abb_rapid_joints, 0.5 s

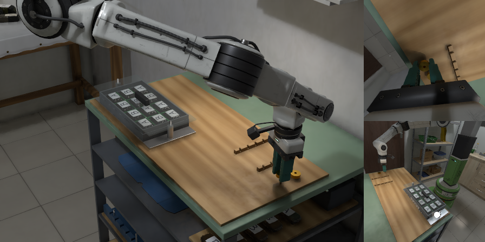R joints 51 80 -122 68 -88 57 -152, 834 -145 45, 0 0 -100, 16 99 0, 26. Torso joints 494. Base. Camera 73 -993 871, 41 75 -52, 88 -47 1
MoveAbsJ [51.1,79.5,-121.7,67.7,-88.0,57.0,-151.9], vmax, fine, tool0;
g_MoveTo 26.1;
Set_torso [493.9];
Set_base [0.0,0.0,0.0];

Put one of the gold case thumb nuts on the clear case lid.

MoveAbsJ [51.8,88.7,-119.9,85.8,-89.3,59.9,-154.4], vmax, fine, tool0;
g_MoveTo 20.3;
